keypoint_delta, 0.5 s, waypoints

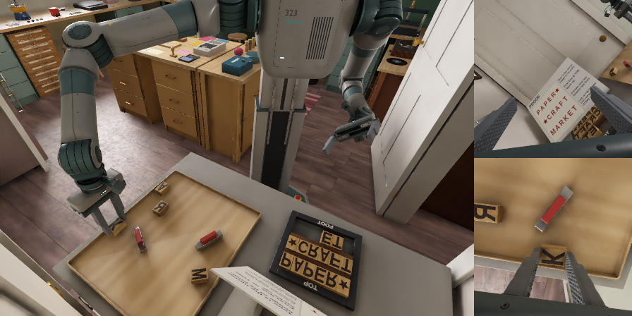R -349 637 425, -1 100 0, -49 -1 -87, 44. L 350 471 607, -54 -15 -83, -67 67 32, 128. Base. Camera 1530, 1 66 75, 100 -2 0

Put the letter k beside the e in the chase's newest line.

R625462498497500491505501509 L500500500501500500501501500 B500500501
